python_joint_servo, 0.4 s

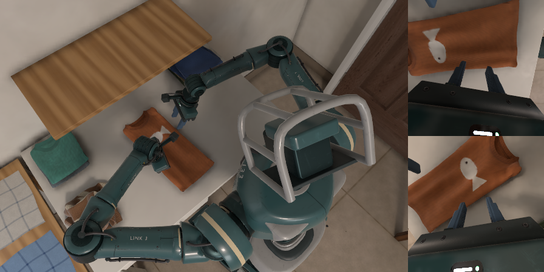R joints 94 24 -101 96 91 -58 0, 482 11 870, 14 35 -93, 95 -32 2, 46. L joints 104 52 -111 122 -86 64 -41, 388 152 871, 5 -23 -97, -95 29 -12, 46. Torso joints 323. Base. Camera 3 312 1891, 32 -29 -90, -67 -74 1
right.servo_j([1.641, 0.416, -1.770, 1.674, 1.596, -1.009, 0.004])
right.gripper.move(0.046)
left.servo_j([1.815, 0.916, -1.942, 2.134, -1.495, 1.112, -0.709])
left.gripper.move(0.046)
torso.move(0.323)
base.move(0.000, 0.000, 0.000)

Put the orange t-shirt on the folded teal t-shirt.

right.servo_j([1.631, 0.360, -1.769, 1.644, 1.682, -1.046, -0.238])
left.servo_j([1.744, 0.895, -1.908, 1.926, -1.362, 1.075, -0.705])
